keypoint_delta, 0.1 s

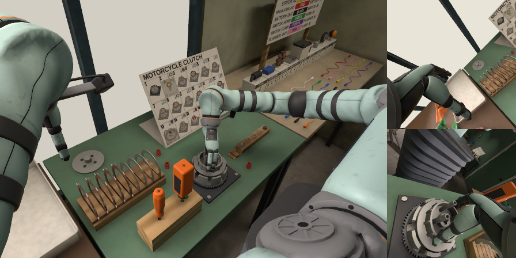R 93 619 572, -3 100 2, -1 2 -100, 76, tips 14 -6 105, 17 81 105, 3 84 105. L -218 291 301, 0 100 0, 70 0 -72, 81, tips 13 10 103, 18 -89 104, 3 -89 105. Base. Camera 709, 4 65 76, 100 -6 0

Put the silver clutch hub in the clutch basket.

R500506500500501486500500515t500522503i500486501m500491500 L500500500 B500500500
